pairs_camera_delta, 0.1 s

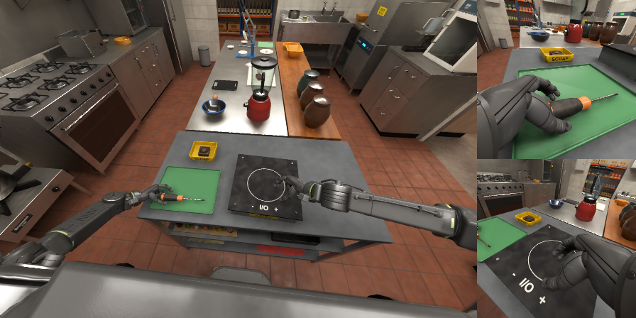R 154 124 599, -52 57 64, -11 -78 61, 44, tips 13 11 105, 20 68 105, 6 68 105, -8 34 55, -18 33 50. L -332 175 745, 70 50 51, -11 78 -62, 50, tips 13 -8 105, 20 -70 105, 6 -71 105, -8 -34 55, -18 -33 50. Base. Head 6 51. Camera 719, 0 -62 -78

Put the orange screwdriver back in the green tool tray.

R: thumb thumb_x=+0 thumb_y=+0 thumb_z=+0 index index_x=+0 index_y=+0 index_z=+0 ring ring_x=+0 ring_y=+0 ring_z=-1 little little_x=+0 little_y=+0 little_z=+0 | L: position x=-14 y=-16 z=-17 grip=+1 thumb thumb_x=+0 thumb_y=+0 thumb_z=+0 index index_x=+0 index_y=+0 index_z=+0 middle middle_x=+0 middle_y=+1 middle_z=+0 ring ring_x=+0 ring_y=+1 ring_z=-1 little little_x=+0 little_y=+0 little_z=+0 | base forward=+0 left=+0 turn_left=+0.0
